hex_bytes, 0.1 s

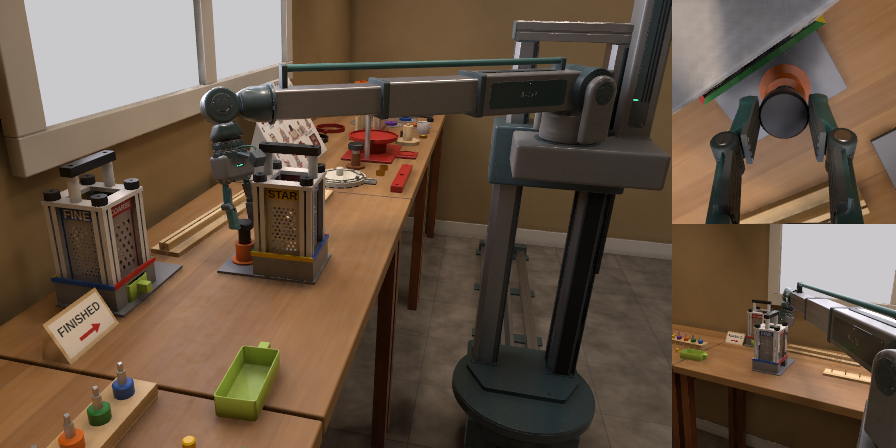R -181 410 1045, 19 96 -18, -69 0 -73, 36. Base. Camera 508, 1 37 93, 100 -2 0

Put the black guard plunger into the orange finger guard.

7E67FF838800800800B47800800800
